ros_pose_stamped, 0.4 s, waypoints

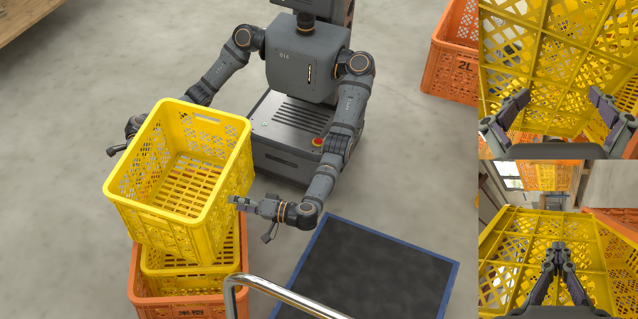R 742 -269 450, 80 59 -5, -5 -2 -100, 0. L 702 53 463, 17 -98 -8, -48 -2 -88, 106. Camera 1567 605 1737, -59 -35 -73, -47 88 -4
right_pose: {position: {x: 0.7422, y: -0.2689, z: 0.4500}, orientation: {x: -0.644, y: 0.332, z: -0.306, w: 0.617}}
right_gripper: {position: 0.0000}
left_pose: {position: {x: 0.7017, y: 0.0529, z: 0.4629}, orientation: {x: 0.239, y: -0.693, z: 0.671, w: 0.108}}
left_gripper: {position: 0.1060}

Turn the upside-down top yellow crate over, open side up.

right_pose: {position: {x: 0.7443, y: -0.2536, z: 0.4145}, orientation: {x: -0.641, y: 0.327, z: -0.298, w: 0.627}}
left_pose: {position: {x: 0.7086, y: 0.0412, z: 0.4204}, orientation: {x: 0.214, y: -0.699, z: 0.680, w: 0.051}}
